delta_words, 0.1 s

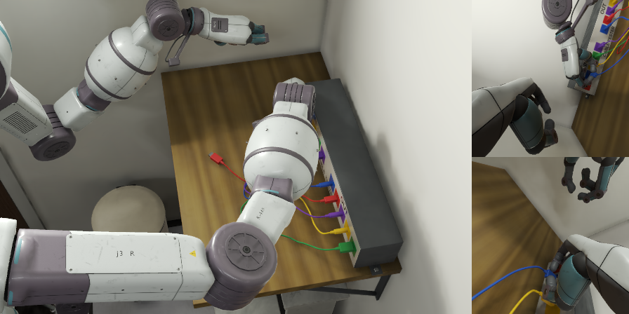R 162 1156 965, 35 93 10, -14 -5 99, 4, tips 25 40 134, 27 73 135, 9 56 79. L 34 1025 1110, 47 72 51, -88 36 30, 5, tips 24 -40 133, 27 -77 135, 9 -54 93. Base. Camera 1205, -1 81 59, 100 1 0

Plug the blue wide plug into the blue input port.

R right 0 tipnear 3 close 4t500511495i502490495m500500500 L right 0t500501500i500500500m500500500
